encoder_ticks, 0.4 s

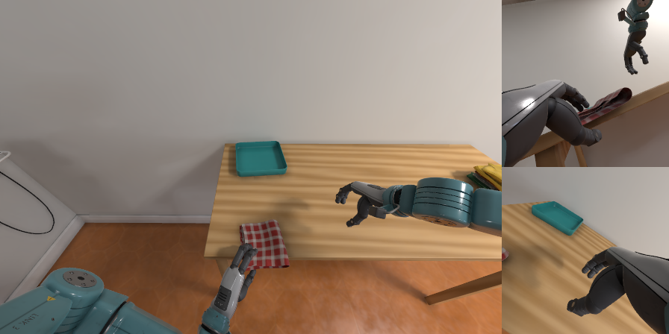R joints 100 76 -109 130 44 -49 76, 460 -269 93, 0 21 -98, 100 -1 0, 59, tips 15 10 125, 21 84 125, 4 84 125. L joints 46 24 -120 105 -75 -89 129, 355 -5 -4, 72 -50 -49, -56 1 -83, 50, tips 15 -15 124, 21 -79 125, 4 -83 125. Torso joints 251. Base. Head 0 43. Camera 174 0 531, 73 0 -68, 0 -100 0
3182,2916,804,3528,2551,1491,2916,59,15,10,125,21,84,125,4,84,125,2575,2326,682,3237,1190,1035,3514,50,15,-15,124,21,-79,125,4,-83,125,251,0,0,2048,2049,2538

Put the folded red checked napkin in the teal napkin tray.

3182,2916,804,3528,2551,1491,2916,59,15,10,125,21,84,125,4,84,125,2587,2326,696,3232,1204,1053,3521,55,15,-11,124,21,-82,125,4,-81,125,251,0,0,2048,2049,2538
